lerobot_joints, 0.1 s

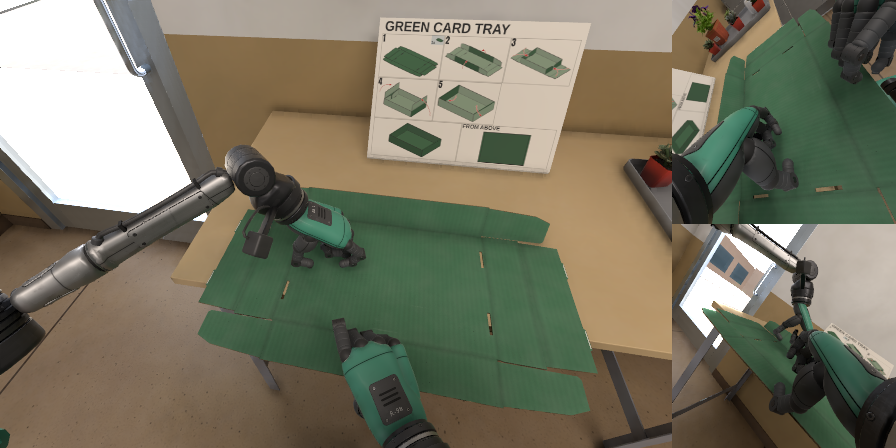R joints -28 23 -41 136 -41 -22 34, 302 42 828, 53 35 -77, 65 41 64, 26, tips 17 18 107, 16 76 108, 7 43 74, -10 40 66, -21 39 60. L joints 45 44 -46 110 72 -73 -30, 443 97 828, -1 8 -100, -22 97 9, 26, tips 16 -18 107, 16 -75 108, 6 -44 74, -10 -40 66, -21 -39 60. Torso joints 232. Base. Head 10 40. Camera 143 15 1281, 66 14 -74, 18 -98 -3
{"right_j1.pos": -27.5, "right_j2.pos": 22.9, "right_j3.pos": -41.1, "right_j4.pos": 135.9, "right_j5.pos": -41.0, "right_j6.pos": -21.9, "right_j7.pos": 34.0, "right_grip.pos": 27, "right_thumb_x.pos": 16.7, "right_thumb_y.pos": 18.3, "right_thumb_z.pos": 106.6, "right_index_x.pos": 16.2, "right_index_y.pos": 75.5, "right_index_z.pos": 107.6, "right_middle_x.pos": 6.5, "right_middle_y.pos": 43.2, "right_middle_z.pos": 74.0, "right_ring_x.pos": -9.6, "right_ring_y.pos": 40.2, "right_ring_z.pos": 65.7, "right_little_x.pos": -21.2, "right_little_y.pos": 39.2, "right_little_z.pos": 59.7, "left_j1.pos": 44.7, "left_j2.pos": 44.1, "left_j3.pos": -46.4, "left_j4.pos": 109.7, "left_j5.pos": 72.3, "left_j6.pos": -73.5, "left_j7.pos": -30.4, "left_grip.pos": 27, "left_thumb_x.pos": 16.0, "left_thumb_y.pos": -18.2, "left_thumb_z.pos": 106.8, "left_index_x.pos": 16.5, "left_index_y.pos": -74.9, "left_index_z.pos": 107.7, "left_middle_x.pos": 6.1, "left_middle_y.pos": -43.6, "left_middle_z.pos": 74.4, "left_ring_x.pos": -9.9, "left_ring_y.pos": -40.0, "left_ring_z.pos": 66.3, "left_little_x.pos": -20.9, "left_little_y.pos": -39.0, "left_little_z.pos": 59.7, "t1.pos": 231.7, "forward.pos": 0.0, "left.pos": 0.0, "turn_left.pos": 0.0, "pan.pos": 10.3, "tilt.pos": 40.1}

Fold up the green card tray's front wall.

{"right_j1.pos": -28.7, "right_j2.pos": 22.7, "right_j3.pos": -40.5, "right_j4.pos": 135.2, "right_j5.pos": -41.9, "right_j6.pos": -20.3, "right_j7.pos": 34.5, "right_grip.pos": 28, "right_thumb_x.pos": 16.7, "right_thumb_y.pos": 18.4, "right_thumb_z.pos": 106.6, "right_index_x.pos": 15.8, "right_index_y.pos": 75.9, "right_index_z.pos": 107.7, "right_middle_x.pos": 6.6, "right_middle_y.pos": 43.2, "right_middle_z.pos": 74.1, "right_ring_x.pos": -9.7, "right_ring_y.pos": 40.2, "right_ring_z.pos": 65.7, "right_little_x.pos": -20.6, "right_little_y.pos": 39.3, "right_little_z.pos": 59.9, "left_j1.pos": 43.8, "left_j2.pos": 44.3, "left_j3.pos": -46.7, "left_j4.pos": 109.8, "left_j5.pos": 71.8, "left_j6.pos": -72.6, "left_j7.pos": -30.7, "left_grip.pos": 27, "left_thumb_x.pos": 15.9, "left_thumb_y.pos": -18.1, "left_thumb_z.pos": 106.8, "left_index_x.pos": 16.3, "left_index_y.pos": -74.3, "left_index_z.pos": 107.8, "left_middle_x.pos": 6.0, "left_middle_y.pos": -43.0, "left_middle_z.pos": 74.0, "left_ring_x.pos": -10.6, "left_ring_y.pos": -39.8, "left_ring_z.pos": 65.8, "left_little_x.pos": -21.1, "left_little_y.pos": -39.1, "left_little_z.pos": 59.4, "t1.pos": 231.7, "forward.pos": -0.1, "left.pos": 0.1, "turn_left.pos": 0.0, "pan.pos": 10.2, "tilt.pos": 40.0}
